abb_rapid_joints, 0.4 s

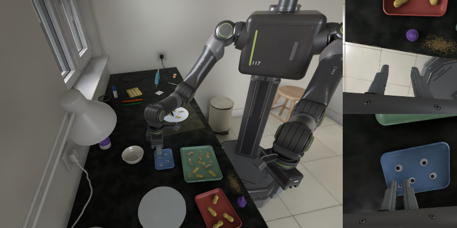R joints 31 26 71 25 -103 -118, 575 -385 26, 0 0 -100, 89 46 0, 10. L joints 51 -9 62 0 -106 148, 639 54 103, 6 -3 -100, -76 -65 -2, 39. Torso joints 691. Camera 1056 -58 632, -73 -38 -57, -43 90 -5
T_ROB_R: MoveAbsJ [31.2,26.1,71.4,25.2,-103.1,-117.9], vmax, fine, tool0;
T_ROB_R: g_MoveTo 10.2;
T_ROB_L: MoveAbsJ [50.9,-8.8,61.6,0.1,-106.3,147.9], vmax, fine, tool0;
T_ROB_L: g_MoveTo 38.8;
Set_torso [691.0];

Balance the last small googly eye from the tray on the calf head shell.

T_ROB_R: MoveAbsJ [31.0,25.9,70.6,24.9,-102.1,-118.2], vmax, fine, tool0;
